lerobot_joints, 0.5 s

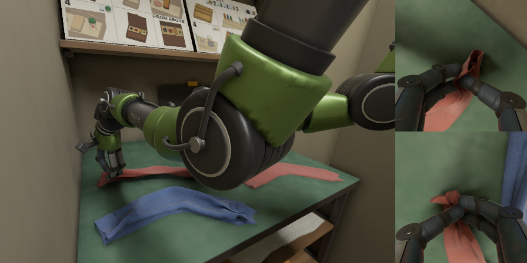R joints -43 25 64 -41 -88 -91, 530 91 47, 2 -2 -100, -71 71 -2, 0, tips 0 -5 140, 12 5 143, -12 7 144. L joints 12 17 75 -14 -53 -158, 630 365 46, 3 1 -100, 87 50 3, 0, tips 0 5 140, 12 -7 143, -12 -7 144. Torso joints 694. Base. Camera 76 388 355, 82 -48 -31, -49 -87 4
{"right_j1.pos": -42.8, "right_j2.pos": 25.4, "right_j3.pos": 63.5, "right_j4.pos": -41.5, "right_j5.pos": -87.6, "right_j6.pos": -90.9, "right_grip.pos": 0, "right_thumb_x.pos": 0.0, "right_thumb_y.pos": -5.0, "right_thumb_z.pos": 140.2, "right_index_x.pos": 11.5, "right_index_y.pos": 5.3, "right_index_z.pos": 143.2, "right_middle_x.pos": -11.5, "right_middle_y.pos": 6.8, "right_middle_z.pos": 143.7, "left_j1.pos": 12.3, "left_j2.pos": 17.4, "left_j3.pos": 75.4, "left_j4.pos": -14.5, "left_j5.pos": -53.2, "left_j6.pos": -157.8, "left_grip.pos": 0, "left_thumb_x.pos": 0.0, "left_thumb_y.pos": 5.1, "left_thumb_z.pos": 140.5, "left_index_x.pos": 11.5, "left_index_y.pos": -7.1, "left_index_z.pos": 143.4, "left_middle_x.pos": -11.5, "left_middle_y.pos": -7.2, "left_middle_z.pos": 143.6, "t1.pos": 694.1, "forward.pos": 0.0, "left.pos": 0.0, "turn_left.pos": 0.0}

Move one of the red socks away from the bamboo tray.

{"right_j1.pos": -42.2, "right_j2.pos": 25.6, "right_j3.pos": 67.3, "right_j4.pos": -41.4, "right_j5.pos": -90.3, "right_j6.pos": -94.1, "right_grip.pos": 0, "right_thumb_x.pos": 0.0, "right_thumb_y.pos": 10.8, "right_thumb_z.pos": 131.2, "right_index_x.pos": 11.5, "right_index_y.pos": -6.9, "right_index_z.pos": 136.9, "right_middle_x.pos": -11.5, "right_middle_y.pos": -8.0, "right_middle_z.pos": 136.5, "left_j1.pos": 11.9, "left_j2.pos": 18.3, "left_j3.pos": 78.4, "left_j4.pos": -14.1, "left_j5.pos": -57.1, "left_j6.pos": -158.5, "left_grip.pos": 0, "left_thumb_x.pos": 0.0, "left_thumb_y.pos": -11.0, "left_thumb_z.pos": 131.4, "left_index_x.pos": 11.5, "left_index_y.pos": 6.8, "left_index_z.pos": 137.0, "left_middle_x.pos": -11.5, "left_middle_y.pos": 6.6, "left_middle_z.pos": 137.2, "t1.pos": 694.1, "forward.pos": 0.1, "left.pos": 0.1, "turn_left.pos": 0.0}
